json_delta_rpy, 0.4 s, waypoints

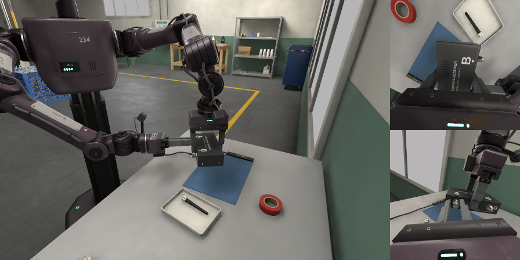R 538 264 121, 38 92 -1, 88 -36 30, 22. L 606 299 123, -2 0 -100, -39 -92 0, 75. Camera 1069 -7 457, -78 44 -44, 49 87 1

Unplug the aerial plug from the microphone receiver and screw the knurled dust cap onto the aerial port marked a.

{"right": {"position": {"x": -0.7, "y": 0.3, "z": 0.0}, "rotation": {"roll": -5.0, "pitch": -11.5, "yaw": 0.5}, "grip": 0.00}, "left": {"position": {"x": -0.2, "y": -0.1, "z": 0.9}, "rotation": {"roll": 0.0, "pitch": -0.1, "yaw": -0.6}, "grip": 0.59}}
